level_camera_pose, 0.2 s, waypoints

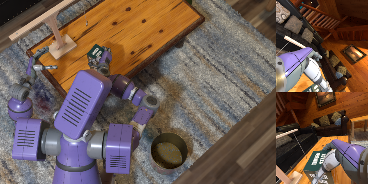R -204 1653 919, -54 65 53, 66 -7 75, 95, tips 15 -10 122, 21 100 125, 4 99 125, -12 99 121. L -401 1413 767, 88 8 46, 46 -1 -89, 96, tips 15 12 123, 21 -106 124, 4 -106 125, -13 -107 122. Camera 2392, 1 92 39, 100 -2 0
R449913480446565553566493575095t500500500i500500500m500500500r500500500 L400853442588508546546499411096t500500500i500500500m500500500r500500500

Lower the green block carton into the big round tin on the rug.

R449913480446565553566494575090t500503502i500498501m500501500r500499500
